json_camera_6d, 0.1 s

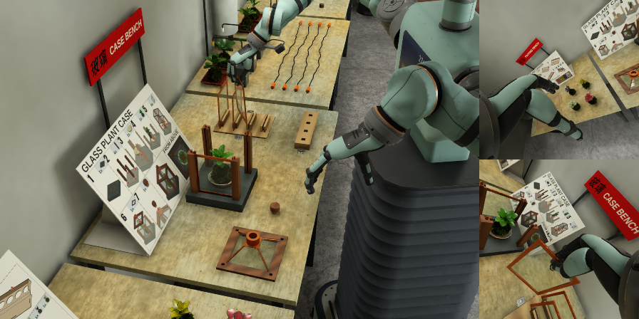R -3 -236 1557, -6 83 56, -95 13 -29, 0, tips 13 35 103, 18 44 105, 4 44 106. L 167 38 856, 2 79 61, 100 -7 5, 81, tips 13 10 103, 18 -89 104, 3 -89 105. Base. Camera 1007, -2 -79 -61
{"right": {"position": [-0.003, -0.236, 1.557], "rotation": [0.310, 0.548, -0.777, -0.949, 0.129, -0.287], "gripper": 0.000, "thumb": [0.013, 0.035, 0.103], "index": [0.018, 0.044, 0.105], "middle": [0.004, 0.044, 0.106]}, "left": {"position": [0.167, 0.038, 0.856], "rotation": [-0.080, -0.607, 0.791, 0.996, -0.067, 0.049], "gripper": 0.081, "thumb": [0.013, 0.010, 0.103], "index": [0.018, -0.089, 0.104], "middle": [0.003, -0.089, 0.105]}, "base": [0.000, 0.000, 0.000]}

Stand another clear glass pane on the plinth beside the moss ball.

{"right": {"position": [-0.012, -0.233, 1.521], "rotation": [0.454, 0.501, -0.736, -0.889, 0.209, -0.407], "gripper": 0.000, "thumb": [0.020, 0.075, 0.073], "index": [0.015, 0.014, 0.085], "middle": [0.005, 0.026, 0.094]}, "left": {"position": [0.167, 0.038, 0.856], "rotation": [-0.080, -0.608, 0.790, 0.996, -0.068, 0.049], "gripper": 0.081, "thumb": [0.013, 0.010, 0.103], "index": [0.018, -0.089, 0.104], "middle": [0.003, -0.089, 0.105]}, "base": [0.000, 0.000, 0.000]}
